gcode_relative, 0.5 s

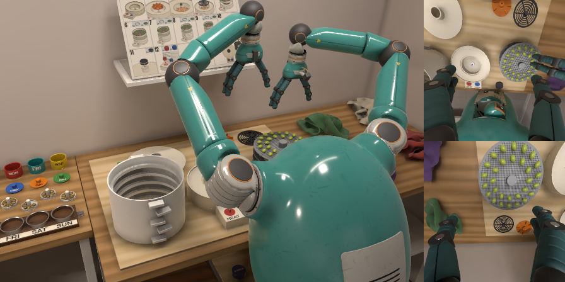R 452 -200 254, 0 1 -100, 0 100 1, 126, tips 0 -75 146, 12 74 147, -12 74 147. L 440 -9 342, 0 0 -100, 0 -100 0, 126, tips 0 75 145, 12 -74 147, -12 -74 147. Base. Camera -613 594 874, 78 -35 -52, -41 -91 1

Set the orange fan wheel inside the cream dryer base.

M100 (base) 6.7 -19.2 -0.8
